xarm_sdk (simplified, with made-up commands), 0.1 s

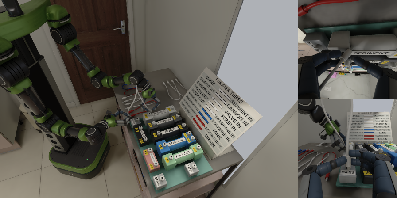R 608 -93 973, 80 60 2, 59 -80 9, 4, tips 0 -9 125, 12 11 130, -12 12 131. L 719 -4 939, 22 -55 -81, 92 38 -1, 26, tips 0 22 130, 12 -22 131, -12 -21 131. Base. Camera 870 -717 1757, -16 70 -70, 97 23 1
right.set_servo_cartesian([607.5, -93.0, 973.0, 78.5, -84.5, 138.0])
right.set_gripper_position(26)
right.move_thumb(0.0, -9.5, 124.6)
right.move_index(11.5, 10.7, 130.2)
right.move_middle(-11.5, 12.3, 130.8)
left.set_servo_cartesian([719.2, -3.5, 938.9, -179.6, 36.3, 112.8])
left.set_gripper_position(178)
left.move_thumb(0.0, 22.3, 129.6)
left.move_index(11.5, -21.5, 131.0)
left.move_middle(-11.5, -20.9, 130.9)
base.move(0.0, 0.0, 0.0)

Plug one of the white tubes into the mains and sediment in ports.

right.set_servo_cartesian([607.6, -92.8, 973.0, 78.1, -84.6, 138.5])
right.set_gripper_position(0)
right.move_thumb(0.0, 9.1, 110.4)
right.move_index(11.5, -8.4, 117.2)
right.move_middle(-11.5, -8.0, 117.6)
left.set_servo_cartesian([717.6, -4.3, 937.7, -183.2, 35.1, 109.4])
left.set_gripper_position(177)
left.move_thumb(0.0, 22.3, 129.5)
left.move_index(11.5, -21.2, 130.9)
left.move_middle(-11.5, -20.8, 130.8)
